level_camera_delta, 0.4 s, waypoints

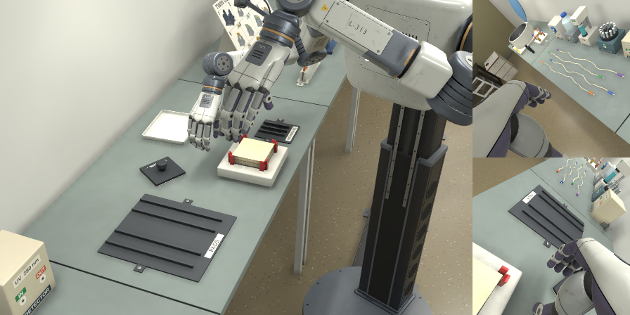R -90 941 1399, 0 100 -2, -36 -2 -93, 56, tips 15 10 125, 21 81 126, 4 81 126, -12 81 121, -27 83 109. L 12 534 866, 0 100 0, 66 0 75, 96, tips 15 12 123, 21 -106 124, 4 -106 125, -13 -107 122, -28 -104 102. Base. Camera 1051, -1 58 81, 100 2 0

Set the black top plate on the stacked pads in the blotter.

R379517494502501499496t500503500i501500500m500498500r500499500 L500500500500500500500
